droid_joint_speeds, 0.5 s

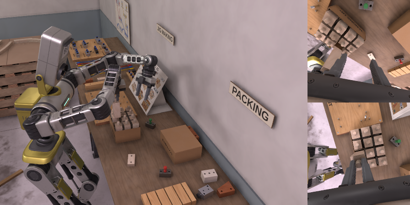R joints 104 -9 -80 81 -73 86 -22, 325 177 263, -8 24 -97, 92 40 2, 15. L joints 105 43 -91 76 -60 103 91, 472 213 269, -22 -29 -93, 80 -60 0, 58. Torso joints 406. Base. Camera 670 -1253 1136, -7 85 -53, 100 9 0

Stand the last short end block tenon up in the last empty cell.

[-0.03, -0.01, -0.04, 0.01, -0.02, -0.02, 0.04, 1.00, 0.00, 0.00, 0.00, 0.00, 0.00, 0.00, 0.00, 0.48, 0.000, 0.000, 0.000, 0.000]
